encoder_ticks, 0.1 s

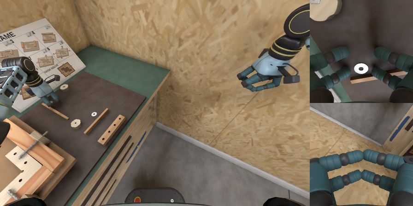R joints 74 67 -54 103 88 -112 -56, 451 -344 197, 0 0 -100, 0 100 0, 0, tips 19 -4 108, 19 9 110, -19 7 109, -19 -7 109. L joints 60 48 -45 43 61 -90 33, 543 520 5, 0 -1 -100, -68 -73 0, 33, tips 19 24 109, 19 -25 109, -19 -24 109, -19 24 109. Torso joints 685. Base. Head 0 52. Camera 129 0 528, 61 0 -79, 0 -100 0
2890,2806,1439,3221,3054,770,1409,0,19,-4,108,19,9,110,-19,7,109,-19,-7,109,2731,2597,1540,2535,2745,1027,2429,33,19,24,109,19,-25,109,-19,-24,109,-19,24,109,685,0,0,2048,2048,2639

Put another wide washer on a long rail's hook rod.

2890,2805,1439,3220,3054,769,1409,0,19,-4,108,19,7,107,-19,5,107,-19,-5,107,2731,2595,1540,2533,2745,1027,2429,23,19,19,109,19,-20,109,-19,-19,109,-19,19,109,685,0,0,2048,2049,2640
